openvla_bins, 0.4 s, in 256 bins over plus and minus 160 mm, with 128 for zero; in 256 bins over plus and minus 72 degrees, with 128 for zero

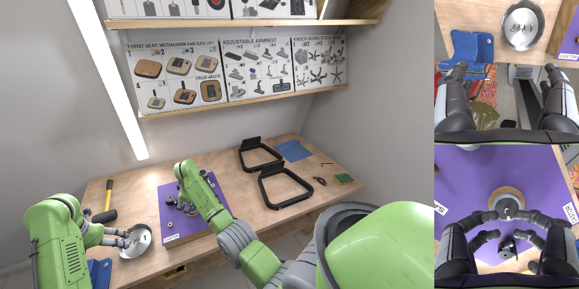R -138 298 780, -6 78 62, -34 57 -75, 22, tips 19 -19 130, 18 19 131, -18 19 130, -18 -19 131. L -396 364 542, 0 78 63, 92 -25 31, 126, tips 18 74 147, 18 -74 147, -18 -74 147, -18 74 147. Base. Camera 850, 0 -78 -63

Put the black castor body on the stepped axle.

98 94 115 129 120 118 45 128 128 128 128 128 128 128 128 128 128 128 128 128 128 128 128 128 128 255 128 128 128 128 128 128 128 128 128 128 128 128 128 128 128
